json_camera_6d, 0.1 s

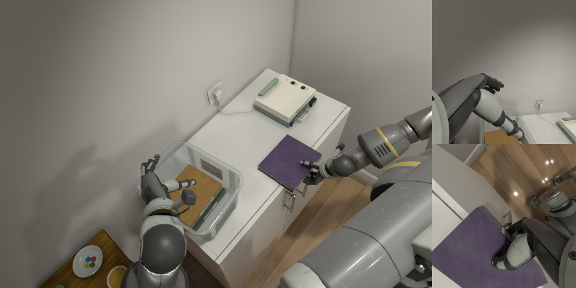R 332 90 1094, -68 -20 71, 41 69 59, 33, tips 13 14 105, 18 60 105, 4 59 106, -11 60 102, -24 65 91. L -93 59 631, 39 -28 88, 84 50 -21, 81, tips 13 10 103, 18 -89 104, 3 -89 105, -11 -90 102, -24 -88 86. Camera 1798, -13 -57 -81
{"right": {"position": [0.332, 0.090, 1.094], "rotation": [0.608, -0.692, 0.389, 0.413, 0.694, 0.590], "gripper": 0.033, "thumb": [0.013, 0.014, 0.105], "index": [0.018, 0.060, 0.105], "middle": [0.004, 0.059, 0.106], "ring": [-0.011, 0.060, 0.102], "little": [-0.024, 0.065, 0.091]}, "left": {"position": [-0.093, 0.059, 0.631], "rotation": [0.377, -0.823, -0.426, 0.841, 0.496, -0.215], "gripper": 0.081, "thumb": [0.013, 0.010, 0.103], "index": [0.018, -0.089, 0.104], "middle": [0.003, -0.089, 0.105], "ring": [-0.011, -0.090, 0.102], "little": [-0.024, -0.088, 0.086]}}

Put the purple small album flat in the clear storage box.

{"right": {"position": [0.332, 0.090, 1.094], "rotation": [0.608, -0.691, 0.390, 0.413, 0.695, 0.589], "gripper": 0.020, "thumb": [0.013, 0.028, 0.102], "index": [0.018, 0.054, 0.104], "middle": [0.004, 0.057, 0.104], "ring": [-0.011, 0.059, 0.102], "little": [-0.023, 0.064, 0.091]}, "left": {"position": [-0.093, 0.059, 0.630], "rotation": [0.377, -0.823, -0.426, 0.841, 0.496, -0.215], "gripper": 0.081, "thumb": [0.013, 0.010, 0.103], "index": [0.018, -0.089, 0.104], "middle": [0.003, -0.089, 0.105], "ring": [-0.011, -0.090, 0.102], "little": [-0.024, -0.088, 0.086]}}
